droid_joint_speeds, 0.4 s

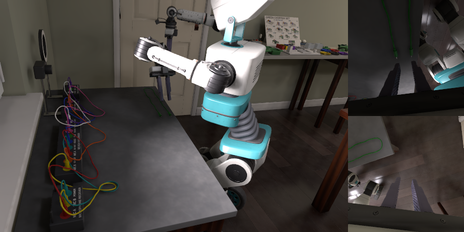R joints 117 43 -109 73 -72 96 9, 539 -317 922, 0 -1 -100, 32 -95 1, 30. L joints 102 7 -106 86 -59 102 36, 343 67 808, -40 34 -85, -64 -76 -1, 30. Torso joints 213. Base. Camera -202 1166 1370, 36 -80 -47, -89 -45 9

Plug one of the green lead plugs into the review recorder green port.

[-0.01, 0.01, 0.00, 0.01, 0.00, -0.01, 0.00, 0.77, -0.10, -0.16, -0.13, 0.02, 0.02, -0.10, 0.02, 0.76, 0.004, 0.000, 0.000, 0.000]
